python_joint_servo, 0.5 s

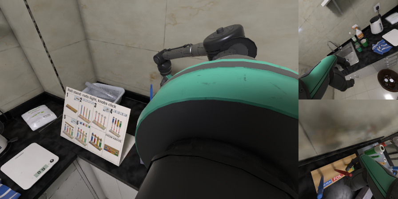R joints 3 95 -33 66 92 -73 122, 265 -718 1024, 28 19 -94, -77 -54 -34, 10, tips 12 29 123, 19 63 125, 6 45 62, -10 43 56, -22 42 51. L joints 39 88 -20 135 72 -83 53, 386 301 1253, -1 0 -100, -99 -14 1, 30, tips 15 -24 125, 24 -69 126, 6 -69 126, -10 -41 66, -21 -39 59. Torso joints 435. Base. Head -63 38. Camera 40 -77 1507, 35 -70 -62, -89 -45 0
right.servo_j([0.048, 1.663, -0.573, 1.156, 1.608, -1.278, 2.123])
right.gripper.move(0.010)
right.move_thumb(0.012, 0.029, 0.123)
right.move_index(0.019, 0.063, 0.125)
right.move_middle(0.006, 0.045, 0.062)
right.move_ring(-0.010, 0.043, 0.056)
right.move_little(-0.022, 0.042, 0.051)
left.servo_j([0.677, 1.529, -0.351, 2.348, 1.260, -1.446, 0.930])
left.gripper.move(0.030)
left.move_thumb(0.015, -0.024, 0.125)
left.move_index(0.024, -0.069, 0.126)
left.move_middle(0.006, -0.069, 0.126)
left.move_ring(-0.010, -0.041, 0.066)
left.move_little(-0.021, -0.039, 0.059)
torso.move(0.435)
base.move(0.000, 0.000, 0.000)
head.move(-1.101, 0.667)

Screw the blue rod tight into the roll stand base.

right.servo_j([0.129, 1.949, -0.792, 1.449, 1.817, -1.188, 2.212])
right.move_thumb(0.014, 0.029, 0.124)
right.move_index(0.015, 0.065, 0.125)
right.move_middle(0.006, 0.044, 0.072)
right.move_ring(-0.010, 0.041, 0.062)
right.move_little(-0.021, 0.039, 0.059)
left.servo_j([0.675, 1.535, -0.351, 2.349, 1.263, -1.441, 0.930])
left.move_ring(-0.010, -0.041, 0.067)
left.move_little(-0.022, -0.039, 0.059)
